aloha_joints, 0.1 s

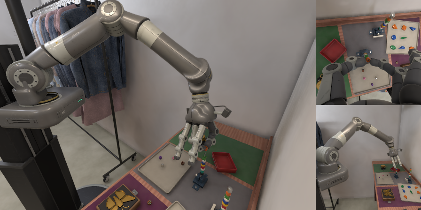R joints -25 55 -42 83 7 51 111, 735 -106 1057, 14 -33 -93, -75 -65 12, 8, tips 0 -18 158, 30 113 165, 0 13 160, -30 114 166. Torso joints 913. Base. Camera 588 -534 1431, -6 90 -42, 100 6 0
[-0.443, 0.956, -0.736, 1.447, 0.120, 0.885, 1.938, 0.05, 0.000, -0.018, 0.158, 0.030, 0.113, 0.165, 0.000, 0.013, 0.160, -0.030, 0.114, 0.166, 0.913, 0.000, 0.000, 0.000]

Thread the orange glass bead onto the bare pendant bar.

[-0.438, 0.968, -0.731, 1.445, 0.129, 0.873, 1.941, 0.03, 0.000, -0.017, 0.157, 0.030, 0.114, 0.165, 0.000, 0.011, 0.159, -0.030, 0.114, 0.166, 0.913, 0.000, 0.000, 0.000]
